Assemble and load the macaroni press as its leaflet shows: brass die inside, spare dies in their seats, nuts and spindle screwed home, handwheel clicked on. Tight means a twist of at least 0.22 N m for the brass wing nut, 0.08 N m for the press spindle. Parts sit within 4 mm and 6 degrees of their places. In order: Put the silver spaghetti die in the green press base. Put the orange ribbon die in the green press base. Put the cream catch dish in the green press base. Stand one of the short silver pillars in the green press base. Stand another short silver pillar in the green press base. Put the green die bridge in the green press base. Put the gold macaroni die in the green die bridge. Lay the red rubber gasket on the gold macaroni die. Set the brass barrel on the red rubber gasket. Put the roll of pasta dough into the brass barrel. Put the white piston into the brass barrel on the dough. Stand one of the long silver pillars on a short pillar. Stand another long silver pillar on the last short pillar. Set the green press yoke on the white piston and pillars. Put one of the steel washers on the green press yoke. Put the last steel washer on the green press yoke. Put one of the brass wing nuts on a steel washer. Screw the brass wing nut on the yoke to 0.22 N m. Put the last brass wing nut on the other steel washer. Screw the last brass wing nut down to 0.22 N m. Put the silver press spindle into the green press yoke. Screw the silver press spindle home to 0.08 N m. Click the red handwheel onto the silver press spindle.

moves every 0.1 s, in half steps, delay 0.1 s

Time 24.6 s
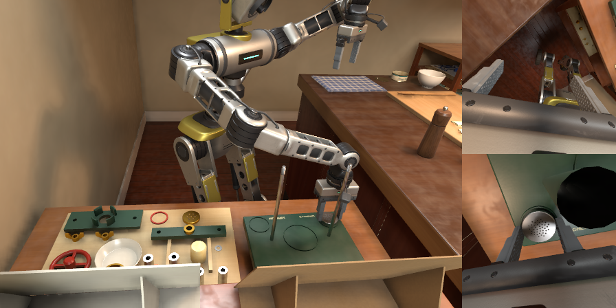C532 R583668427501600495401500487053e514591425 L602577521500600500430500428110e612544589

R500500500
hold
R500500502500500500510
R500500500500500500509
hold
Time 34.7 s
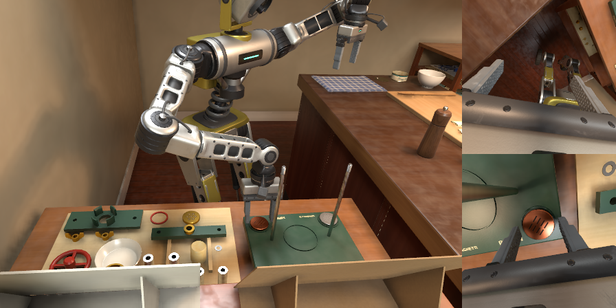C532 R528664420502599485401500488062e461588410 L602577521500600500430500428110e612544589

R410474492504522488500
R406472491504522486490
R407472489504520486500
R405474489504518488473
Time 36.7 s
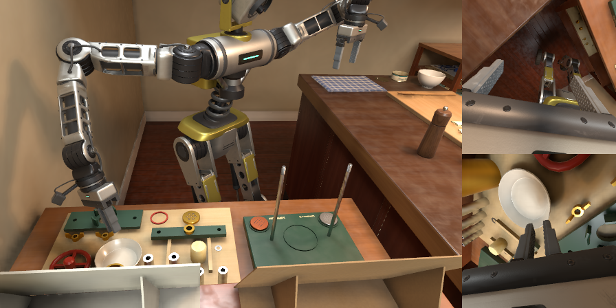C532 R429661401534590473428544554015e397568472 L602577521500600500430500429110e612544589

R479510493500504498500
R494504497500502500500
hold
hold
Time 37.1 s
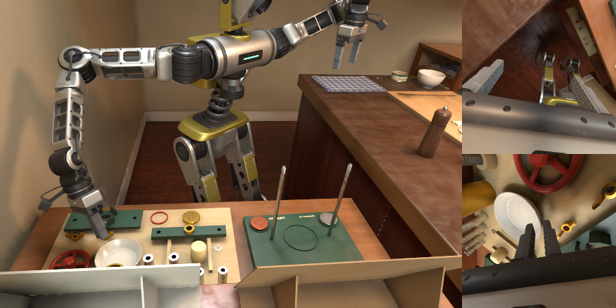C532 R423664399535589471431546557015e397572472 L602577521500600500430500428110e612544589

R505512497
R511526492
R514532488
R512530490
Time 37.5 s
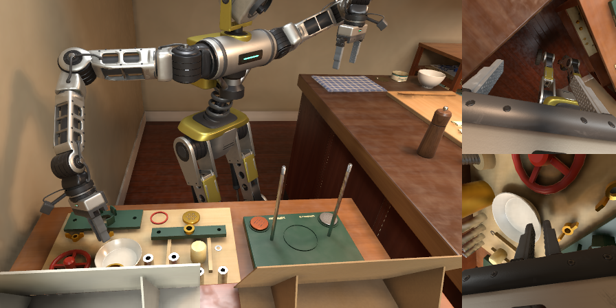C532 R425667398535589471431545557015e397574469 L602577521500600500430500428110e612544589

R507520493
R505510497
R502504500
hold
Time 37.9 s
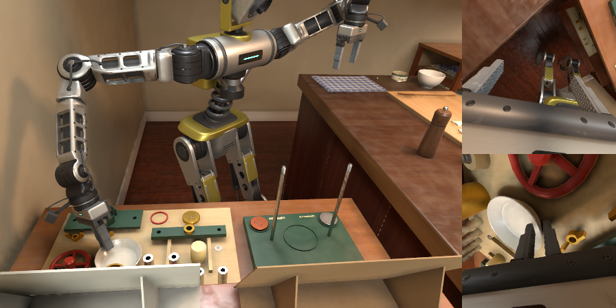C532 R426671396535589471431545557015e398576467 L602577521500600500430500429110e612544589

hold
R500500500500500500485
hold
hold
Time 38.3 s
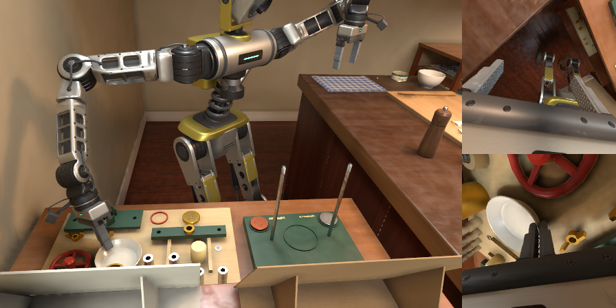C532 R426671396535589471431545557004e398576467 L602577521500600500430500428110e612544589

hold
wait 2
R500480500
R504460501
R526452504500504500500e496464512
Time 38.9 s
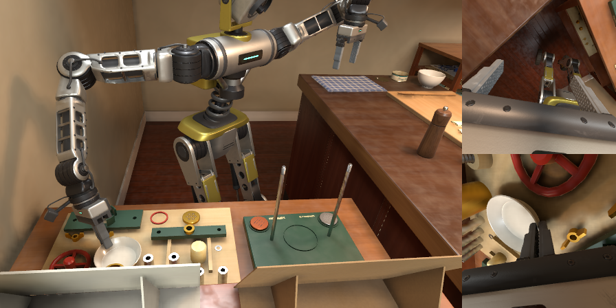C532 R426668396535589471431545557004e397575467 L602577520500600500430500429110e612544589

R551452510500510500500
R571456511498514500500
R583464515498516500500
R585472515500516498500e518450462
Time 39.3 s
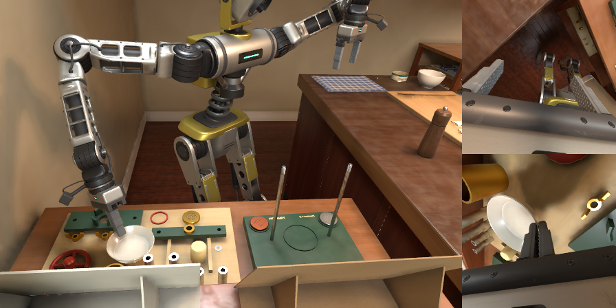C532 R438658398532589468436545562004e398563466 L602577521500600500430500428110e612543589

R582480517503514496500e509492479
R579484514500514498500e496524497
R589488514500516498500e495548491
R599492515500520500500
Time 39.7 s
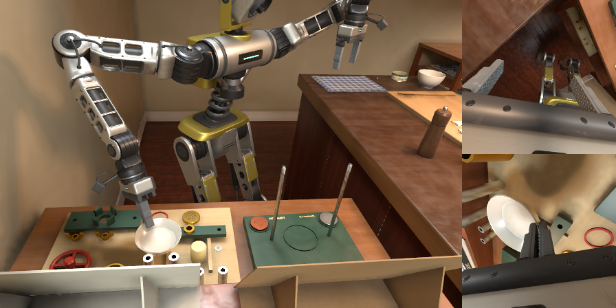C532 R456654402529589465443545569004e400559461 L602577521500600500430500429110e612544589

R601494514498520500500
R601496514498518498500
R603498516500518498500
R603498516500520500500
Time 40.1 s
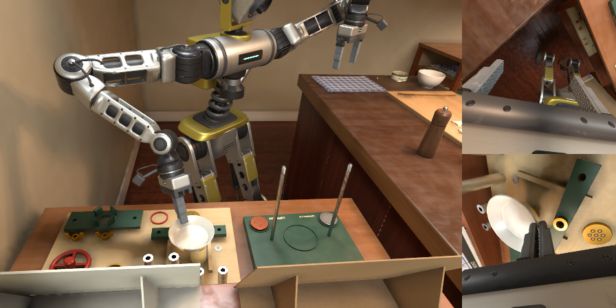C532 R479653405524589461453545576004e403571450 L602577521500600500430500429110e612544589

R600500520498520500500
R597502529500518498500
R588508548500518498500
R574514568500520500500e632520419
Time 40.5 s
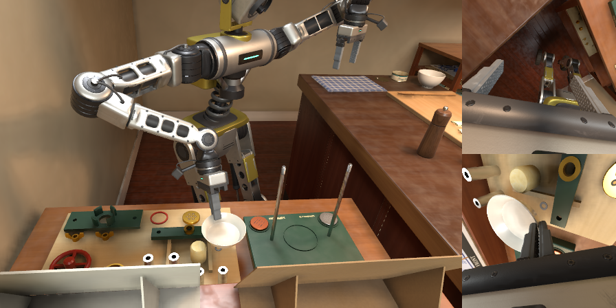C532 R500654410518589458465546582004e422574425 L602577520500600500430500428110e612544589

R560518584500520500500
R551518591500520498500
R554516585500518498500
R567514577502512500500e648540489
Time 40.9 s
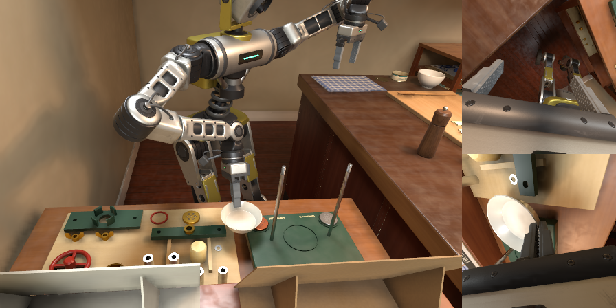C532 R515658431511589455479546586004e459584410 L602577521500600500430500428110e612544589

R582510561502502500500e639528503
R594504545500494500500e619518513
R601502530500490500500
R601500514500488498500
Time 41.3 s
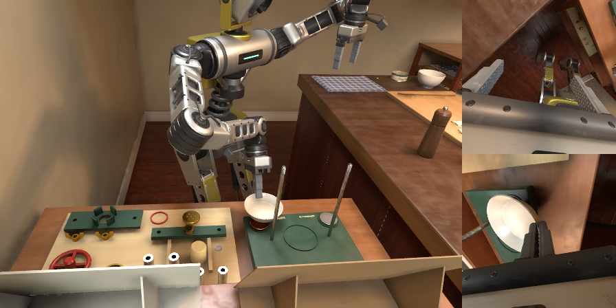C532 R532659441511589456478545586004e481588410 L602577521500600500430500428110e612544589

R589500486500488498500
R572500456500488500500
R547500432500490500500
R526500421498490498500
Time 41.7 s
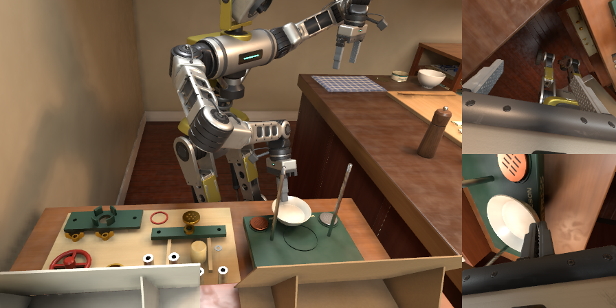C532 R550660435514589458470545584004e492587413 L602577521500600500430500429110e612544589

R516502426498492498500
R511502441500494500500
R505508466
R502514488
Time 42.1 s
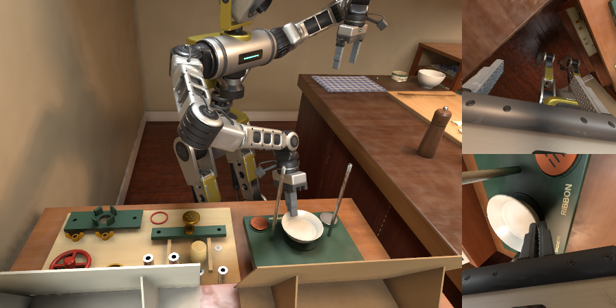C532 R553660421517589458466545583004e487584410 L602577520500600500430500429110e612544589

R500512498
hold
hold
R498500502498500500500
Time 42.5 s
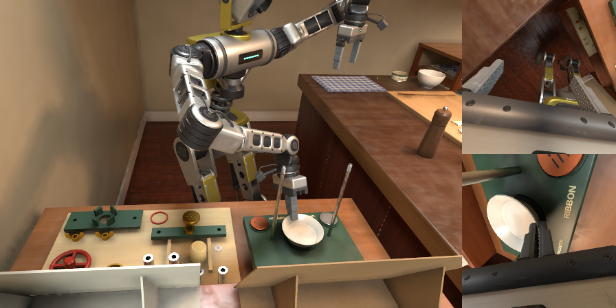C532 R553662420517589458466545583004e486585411 L602577521500600500430500428110e612544589

R500504502
R502510502496500499500
R502512500
R500514500
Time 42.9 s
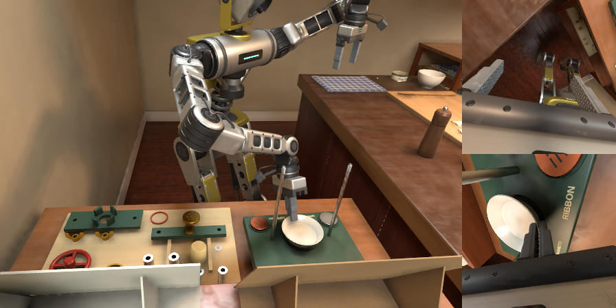C532 R554664421517589457466547582004e487586411 L602577521500600500430500428110e612544589

hold
hold
hold
R500500500500500500510
R500500500500500500509
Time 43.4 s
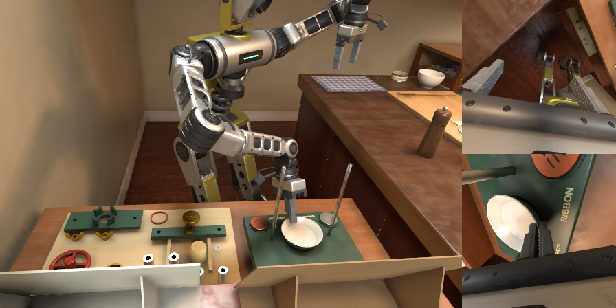C532 R554666420517589457466547582004e487587411 L602577521500600500430500428110e612544589

hold
hold
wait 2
R497482508e502488498
R489464517500498502500e497474493
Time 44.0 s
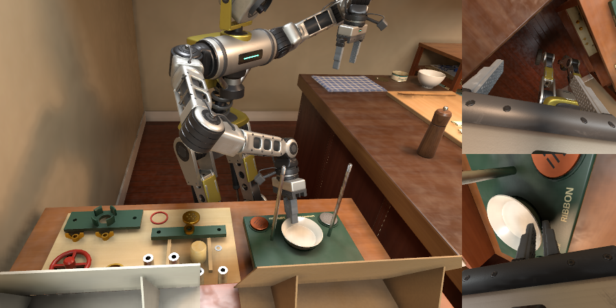C532 R554666420517588457466547582013e487587411 L602577521500600500430500428110e612544589

R472462514501492508500
R455468503501484516500
R448476496501478522500
R443482491500476526500
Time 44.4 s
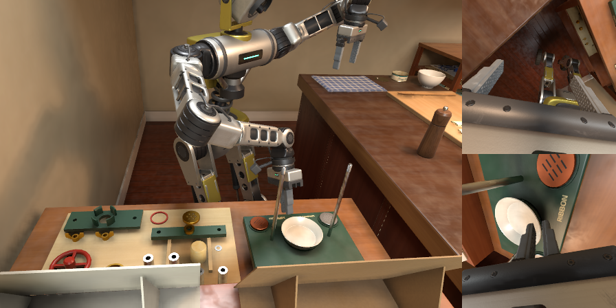C532 R548658423514590458458544580013e484581409 L602577521500600500430500428110e612544589

R441482487500476526500
R440482483498478524500
R439482478496478524500
R437482474496476526505
